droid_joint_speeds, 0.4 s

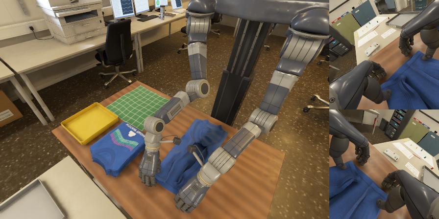R joints -36 40 50 53 -5 -53 -29, 608 -29 820, -7 14 -99, 94 34 -2, 42, tips 15 19 124, 21 76 125, 4 76 125, -13 76 122, -28 77 109. L joints 3 26 -15 64 14 -53 2, 594 106 820, -4 -15 -99, -99 14 2, 42, tips 15 -19 124, 21 -75 125, 4 -76 125, -13 -76 122, -27 -78 109. Torso joints 668. Base. Camera 834 195 1514, -57 -46 -68, -63 77 1

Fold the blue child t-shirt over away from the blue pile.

[0.01, -0.01, 0.00, -0.02, 0.01, 0.02, -0.01, 0.65, 0.002, 0.018, -0.003, -0.001, -0.010, -0.001, 0.000, -0.004, -0.001, 0.000, -0.015, 0.000, 0.000, -0.013, 0.000, 0.00, -0.01, 0.00, -0.01, 0.00, 0.02, -0.01, 0.64, 0.002, -0.017, -0.001, 0.000, 0.007, 0.000, 0.000, 0.003, 0.000, 0.000, 0.013, 0.000, 0.000, 0.013, 0.000, 0.000, 0.000, 0.000, 0.000]
